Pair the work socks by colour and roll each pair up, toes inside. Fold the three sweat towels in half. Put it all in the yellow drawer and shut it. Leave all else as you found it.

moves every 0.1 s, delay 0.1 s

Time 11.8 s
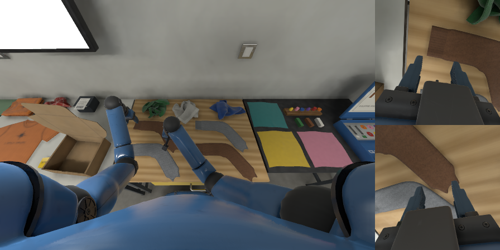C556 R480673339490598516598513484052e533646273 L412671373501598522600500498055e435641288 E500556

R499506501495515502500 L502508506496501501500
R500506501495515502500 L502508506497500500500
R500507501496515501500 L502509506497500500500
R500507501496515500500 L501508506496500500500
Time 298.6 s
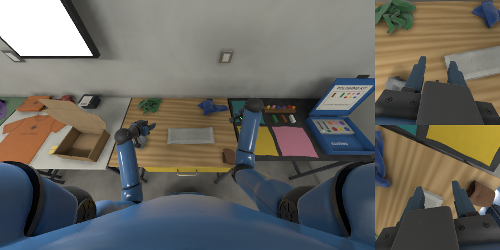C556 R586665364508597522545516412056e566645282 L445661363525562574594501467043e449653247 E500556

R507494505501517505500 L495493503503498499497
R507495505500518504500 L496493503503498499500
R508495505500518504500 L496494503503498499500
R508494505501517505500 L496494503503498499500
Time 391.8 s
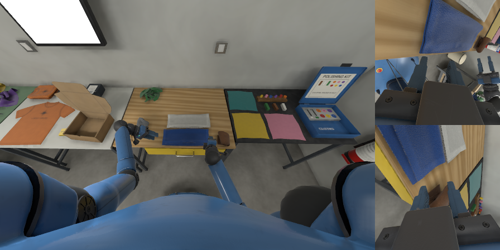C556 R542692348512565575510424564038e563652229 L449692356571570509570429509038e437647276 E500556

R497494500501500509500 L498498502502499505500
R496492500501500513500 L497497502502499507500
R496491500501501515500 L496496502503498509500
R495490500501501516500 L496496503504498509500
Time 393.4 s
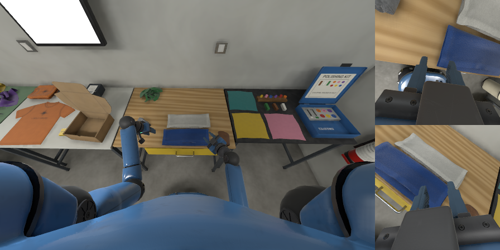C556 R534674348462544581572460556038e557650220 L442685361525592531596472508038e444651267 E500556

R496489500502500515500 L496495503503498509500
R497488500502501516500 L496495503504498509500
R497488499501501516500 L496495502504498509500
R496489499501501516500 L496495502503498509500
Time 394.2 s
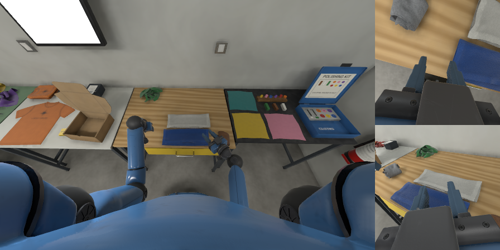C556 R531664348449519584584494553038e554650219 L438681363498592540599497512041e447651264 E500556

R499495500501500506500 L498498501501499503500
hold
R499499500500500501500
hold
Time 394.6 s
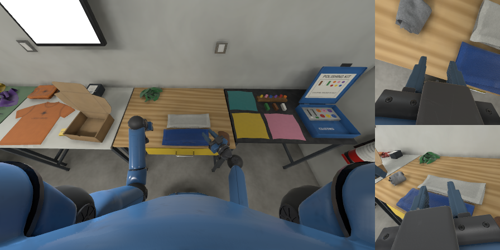C556 R531663348448514584585499553038e554650219 L437680363494591541599500513041e447652264 E500556

hold
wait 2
B502502499
B507507498
B513512496
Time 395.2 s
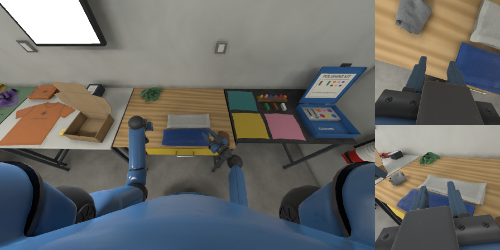C556 R531663348447514584585500553038e554650219 L437680364494591542599500513041e447652264 E500556

L498502502500500500500 B519517494
B524521492
B528525491
B531528490
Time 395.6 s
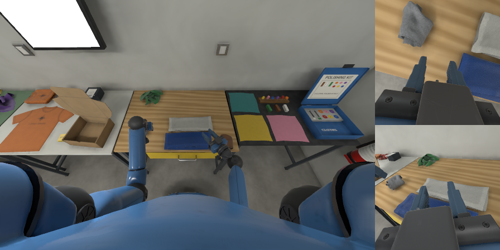C556 R531663348447514584585500553038e555650218 L437680364494591542599501513041e448652262 E500556

R500500500 B533531490
B536533489
B538534488
B540535487
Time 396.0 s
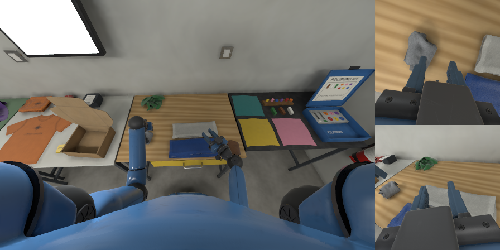C556 R531663348447514584585500553038e554650220 L437680364494591542599500513041e447652264 E500556

B540535487
B539534487
B537533488
B536532489
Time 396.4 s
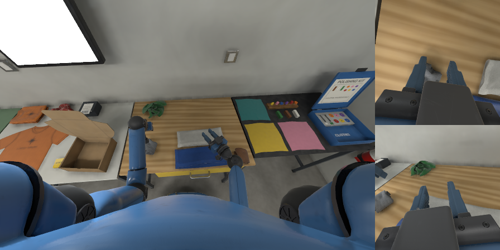C556 R531663347447514584585500553038e556650217 L437680363494591542599500513041e449652260 E500556

B533530490
B530527490
B526523491
B521519493
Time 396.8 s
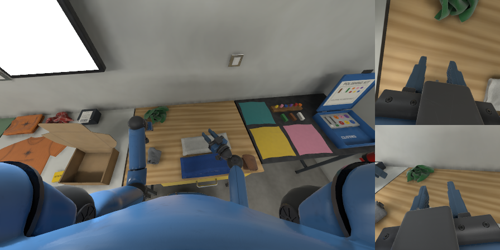C556 R531663348447514584585500553038e556650217 L438680363495591542599500513041e449652261 E500556

B516515495
B511511496
B506506498
L501498498
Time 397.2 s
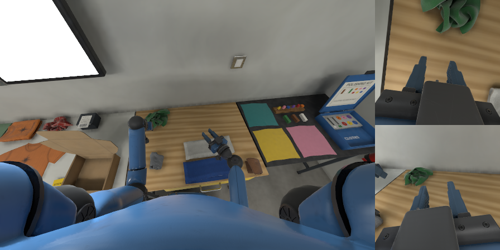C556 R531663347447514584585500553038e555650218 L437680363494591541599500513041e448652262 E500556

hold
hold
hold
hold
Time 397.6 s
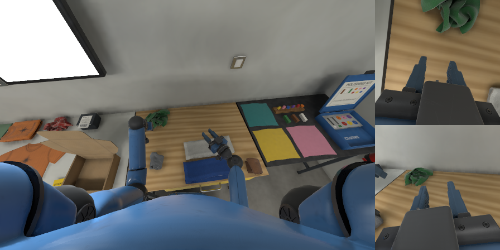C556 R531663348447514584585500553038e554650219 L437680364494591542599500513041e447652264 E500556

hold
L500504505499500500503
L500507510498501500507
L501510516496502500500
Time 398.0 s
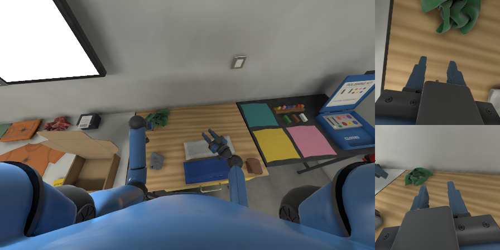C556 R531663348447514584585500553038e554650219 L438681365494591541599501512041e448651264 E500556

L501514521495502499511
L501516523495502499500
L500516523495502499504
L500515523495502500500
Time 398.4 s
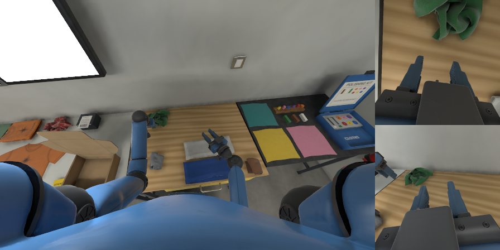C556 R531663348447514584585500553038e554650219 L438688374497594534600500509057e446649274 E500556

L500514522495502500500
L501511517497502499500
L500507511498501499500
L500503505
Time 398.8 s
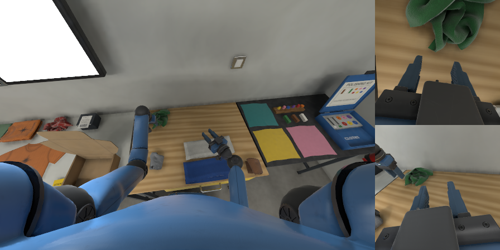C556 R531663348447514584585500553038e554650219 L438694383498596528600500506057e446644286 E500556

hold
L500500499
hold
hold
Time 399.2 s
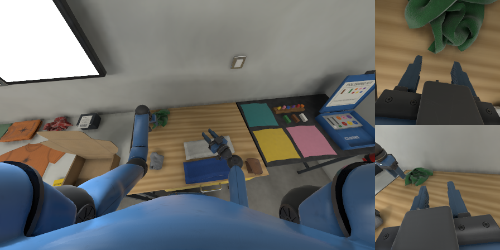C556 R531663348447514584585500553038e554650219 L438694384498596527600500506057e445643288 E500556

hold
hold
L501501500
hold
L500500500
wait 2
L500499500
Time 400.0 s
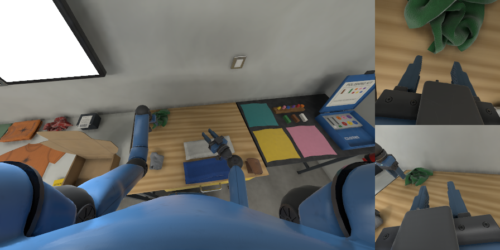C556 R531663348447514584585500553038e554650219 L438694384498596527600500506057e445643288 E500556

R500499500e500503500 Le500503501
Re500507500 L500499500e500507501
Re500511499 L500499500e500510501
Re500513499 Le500512502
Re500516500 Le500514502
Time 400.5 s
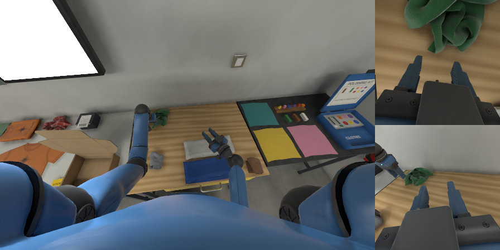C556 R531659348447514584585500553038e554650219 L438691384498596527600500506057e445643288 E500556

Re500518500 L500499500e500516503
Re500520501 Le500517504
R500498500e500521502 Le500518504
Re500521502 Le500518505
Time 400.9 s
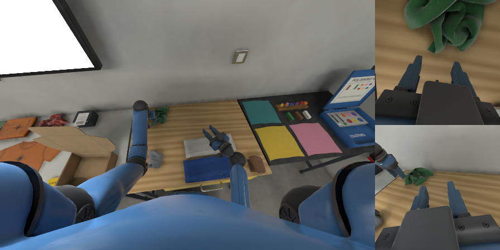C556 R531652348447514584585500553038e554650219 L438684384498596527600500506057e445642289 E500556

Re500520503 Le500517505
R500500500e500519503 Le500516505
Re500518503 L500500500e500514505
Re500515503 Le500512504
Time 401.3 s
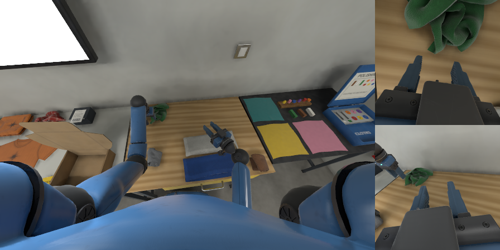C556 R531643348447514584585500553038e554651221 L438674384498596527600500506057e445642292 E500556

Re500512503 L500500500e500509504
Re500509502 Le500507503
R500500500
hold
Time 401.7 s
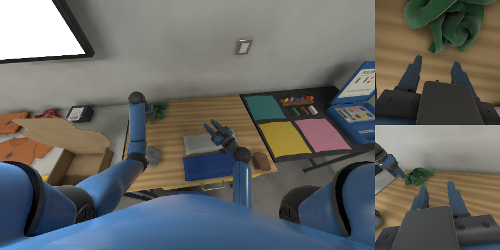C556 R531638348447514584585500553038e554650222 L438670384498596527600500506057e445640293 E500556

hold
hold
L506501502497501500500
L512502505495501500496
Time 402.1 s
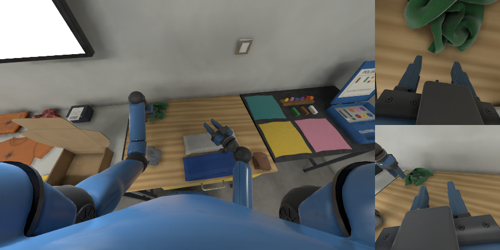C556 R531638348447514584585500553038e554650222 L439670384499597526600500506057e445639294 E500556

L517504509493501500500
L521507510490502500492
L521508510489502500500
L519509509490502499500
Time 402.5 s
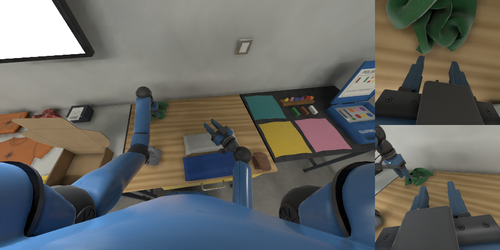C556 R531638348447514584585500553038e554650222 L446672388499599514600501503049e448635301 E500556

L517513508491501499500
L515516508493500500500
L511514506496500500500
L507510503498500500500
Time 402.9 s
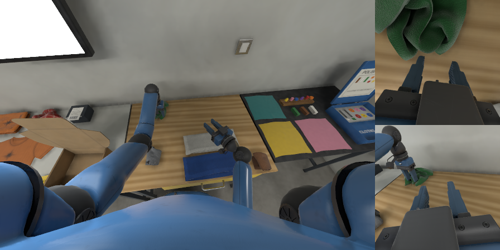C556 R531638348447514584585500553038e554650222 L454678391499600501600501502049e451626310 E500556

L503506501499500500500
hold
hold
hold
L501500501500503500497
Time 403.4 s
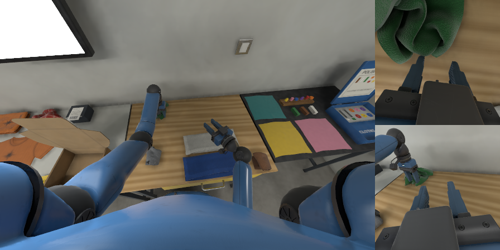C556 R531638348447514584585500553038e554650222 L455680392499600500600501502049e452624312 E500556

L503500503500506500495
L504500504500509500500
L504501505500511500497
L504501505500512500500
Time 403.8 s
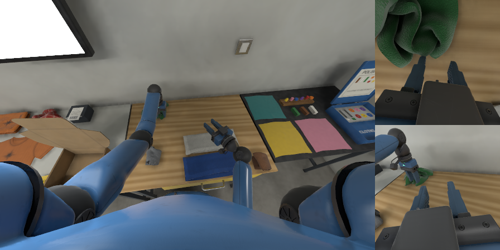C556 R531638348447514584585500553038e554650222 L456681393499600500600501494044e452623313 E500556

L504501504500513500497
L503502503500512500500
L503503503500510499500
L502506503500506499500
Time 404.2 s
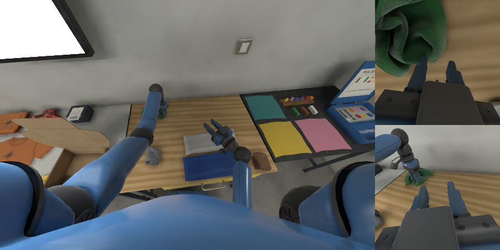C556 R531638348447514584585500553038e554650222 L457681395499600500597501475038e453621315 E500556

L501509503500502500500
L501513502
L501514501
L500512501
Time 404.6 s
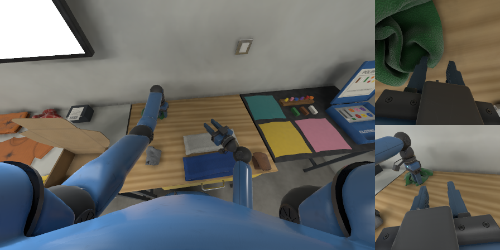C556 R531638348447514584585500553038e554650222 L458686396500600499595500470038e453619317 E500556

L500509501
hold
L500505499
hold
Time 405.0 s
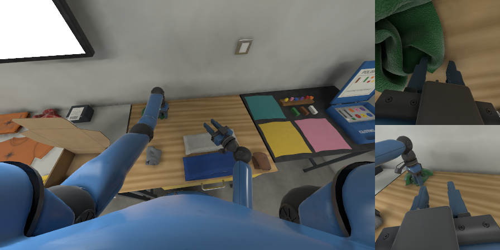C556 R531638348447514584585500553038e554650222 L458689397499600500595501470038e453617319 E500556

hold
L499504500499500499494
L498504500499500499488
L497504500
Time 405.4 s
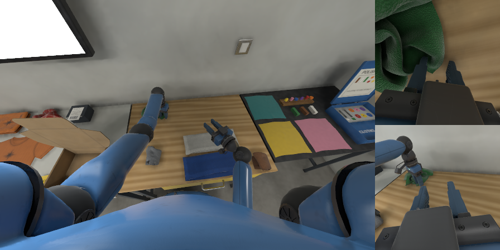C556 R531638348447514584585500553038e554650222 L458689397499600500595501470037e453617319 E500556

L497504500500501500482
L498504500
R500500500 L499503499499500499492
L498503499
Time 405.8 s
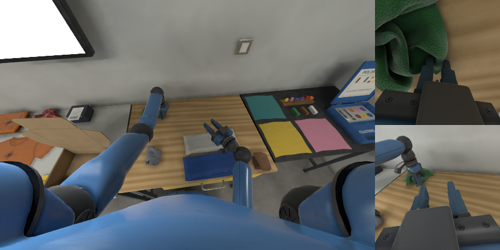C556 R531638348447514584585500553038e554650222 L457688398499600500595501469013e453617319 E500556

L498504499499500499496
L498503499
L498503499
L497503500
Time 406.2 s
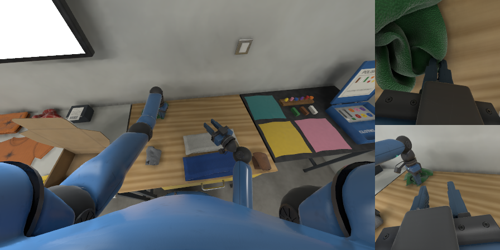C556 R531638348447514584585500553038e554650222 L456688398500600500595500469007e452616319 E500556

L496503500
hold
hold
hold
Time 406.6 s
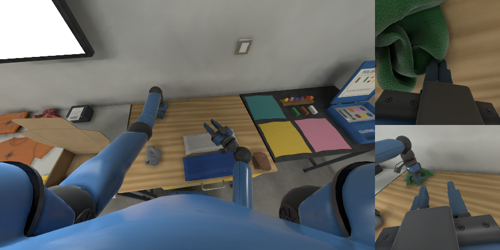C556 R531638348447514584585500553038e554650222 L455688398500600500595500469006e452616320 E500556

L499502499
L499500499
R500501501e500494498 L499496499e500495499
Re500488497 L499491499500500500495e500489500
Re500484496 L499487499e500485500
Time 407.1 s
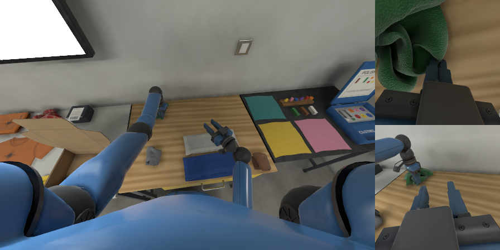C556 R531641348447514584585500553038e554650221 L455689397500600500595500469006e452616319 E500556

Re500483496 L499485499e500484500
Re500482496 L500482500e500482501
Re500480496 L500481500e500480501
Re500479497 L500480500e500480500
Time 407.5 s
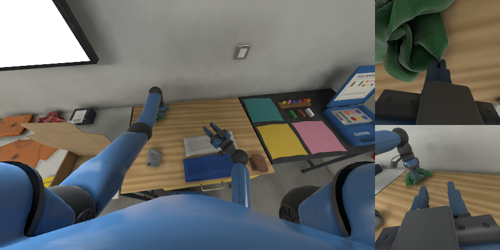C556 R531647348447514584585500553038e554651220 L455689398500600500595500469004e452617319 E500556

Re500479498 L500480500e500480500
Re500480498 L500481499e500480500
Re500482499 L500482499e500481500
Re500484500 L500483500e500483501
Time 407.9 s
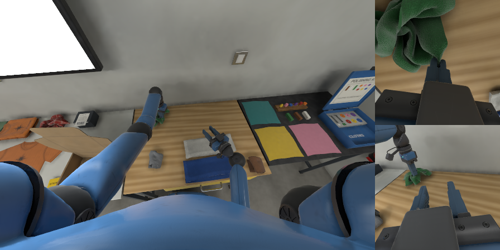C556 R531656348447514584585500553038e554651219 L455689397500600500595500470004e452617319 E500556

Re500486500 L500485500e500485501
R500499500e500489500 L500488500e500488500
Re500492500 L500491500e500492500
L500494500e500495500
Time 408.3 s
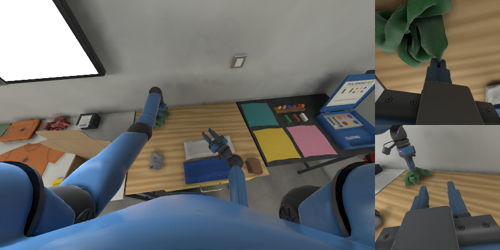C556 R531662348447514584585500553038e554650219 L455689397500600500595500470004e452617319 E500556

Le500498500
hold
hold
hold
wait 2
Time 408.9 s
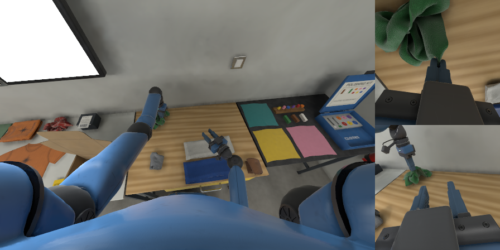C556 R531663348447514584585500553038e554650219 L455689397500600500595500470004e452616319 E500556

L500492500501500500500
R500499500500501500500 L501484500502500500500
R500499501 L502475499503499499500
R501499502500501500500 L503469499504499499500
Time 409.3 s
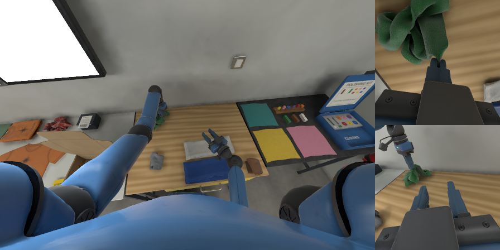C556 R531663348448514584585500552038e554650219 L456682397501600503595500470004e452620316 E500556

R501500502500502500500 L503466499504500499500
R501500502500502500500 L504465499504500499500
R501500502500502500500 L505466499504499498500
R501499502 L505466500504499498500
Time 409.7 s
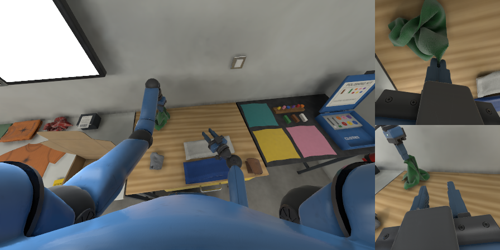C556 R531663349450514586586500550038e555650219 L457669397502600509596501471004e452623313 E500556

R500499502501501500500 L505465500504500499500
R501499503501502500500 L506465499505500499500
R501500503500503500500 L507465499508499498500
R501500503500503500500 L508464500510498497500
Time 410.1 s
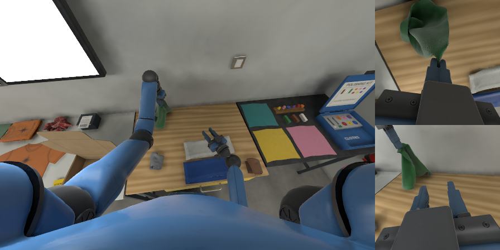C556 R532663350453513587588499548038e555650219 L459653397504598517596501472004e453624313 E500556

R501499503500502500500 L509462500511498497500
R501499503500502500500 L511461500511498497500
R502500503500503500500 L512462500511498497500
R502500504500503500500 L513463500512498497500
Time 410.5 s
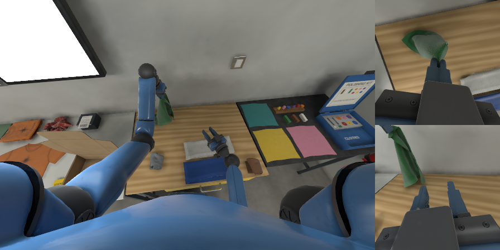C556 R532663352456514589590500545038e556650220 L464637397508594533597500475004e454626311 E500556

R501500504501503501500 L514465499512498497500
R501500504501503501500 L515467499511498497500
R501500504500503500500 L516470499511498497500
R502499504500503500500 L518472499512498498500
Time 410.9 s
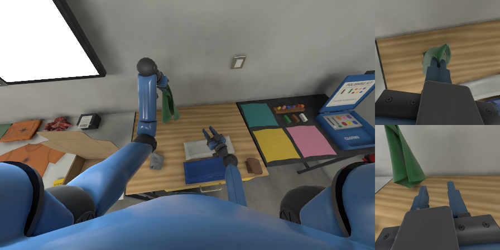C556 R533663354460513591592500540038e557650221 L471620397512585552598500478004e457626310 E500556

R502499504500503500500 L522473498513498498500
R502499504500503500500 L525472498513498498500
R502499505500503500500 L528473498513498498500
R502500505500504500500 L531474497513498497500
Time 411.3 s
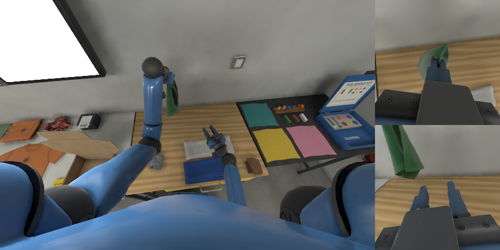C556 R534663356465513593593500536038e558650222 L482608396512573568598501481004e463628307 E500556

R502500505501504500500 L532477497513498497500
R501500505501503500500 L532480498513498498500
R502500504500503500500 L531483498513499498500
R502500504500503500500 L529486498513499498500
